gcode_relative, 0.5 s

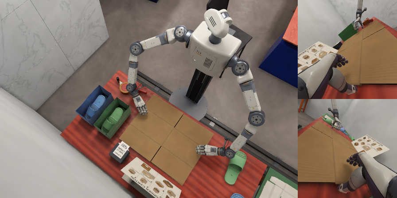R 516 -226 48, 14 35 -93, 37 85 38, 80, tips 15 -1 125, 21 95 126, 4 94 125, -13 95 122, -28 95 107. L 504 349 44, 17 -34 -93, -41 83 -38, 80, tips 15 1 124, 21 -94 126, 4 -94 126, -13 -95 121, -27 -93 107. Base. Camera 987 199 1718, -31 -25 -92, -61 80 -1

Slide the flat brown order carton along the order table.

T1 G91 G1 X-8.0 Y13.6 Z-8.0 A-0.1 B0.0 C0.5 S80.2
T2 G91 G1 X-7.0 Y-14.1 Z-7.4 A0.1 B0.0 C-0.5 S80.3
